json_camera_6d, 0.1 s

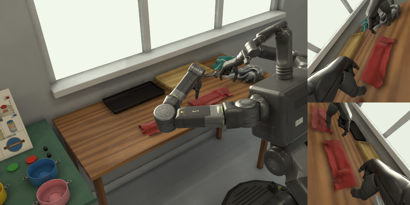R 431 -136 1696, 2 82 58, -95 -16 26, 36, tips 15 12 124, 15 82 125, 6 43 74, -10 40 66, -21 39 60. L 233 -51 1591, 5 80 60, -6 60 -80, 36, tips 14 -11 124, 15 -82 125, 6 -44 74, -10 -40 66, -21 -39 59. Base. Camera 937, -6 -83 -55
{"right": {"position": [0.431, -0.136, 1.696], "rotation": [-0.306, 0.557, -0.773, -0.952, -0.160, 0.261], "gripper": 0.036, "thumb": [0.015, 0.012, 0.124], "index": [0.015, 0.082, 0.125], "middle": [0.006, 0.043, 0.074], "ring": [-0.010, 0.040, 0.066], "little": [-0.021, 0.039, 0.060]}, "left": {"position": [0.233, -0.051, 1.591], "rotation": [0.997, -0.002, -0.075, -0.059, 0.597, -0.800], "gripper": 0.036, "thumb": [0.014, -0.011, 0.124], "index": [0.015, -0.082, 0.125], "middle": [0.006, -0.044, 0.074], "ring": [-0.010, -0.040, 0.066], "little": [-0.021, -0.039, 0.059]}, "base": [0.000, 0.000, 0.000]}

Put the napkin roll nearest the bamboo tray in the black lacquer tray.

{"right": {"position": [0.428, -0.136, 1.705], "rotation": [-0.440, 0.521, -0.732, -0.898, -0.234, 0.374], "gripper": 0.039, "thumb": [0.015, 0.010, 0.124], "index": [0.015, 0.084, 0.125], "middle": [0.006, 0.043, 0.074], "ring": [-0.010, 0.040, 0.066], "little": [-0.021, 0.039, 0.060]}, "left": {"position": [0.228, -0.050, 1.599], "rotation": [0.995, -0.089, 0.034, 0.080, 0.584, -0.808], "gripper": 0.039, "thumb": [0.015, -0.010, 0.124], "index": [0.015, -0.084, 0.125], "middle": [0.006, -0.044, 0.074], "ring": [-0.010, -0.040, 0.065], "little": [-0.021, -0.039, 0.060]}, "base": [0.000, 0.000, 0.000]}
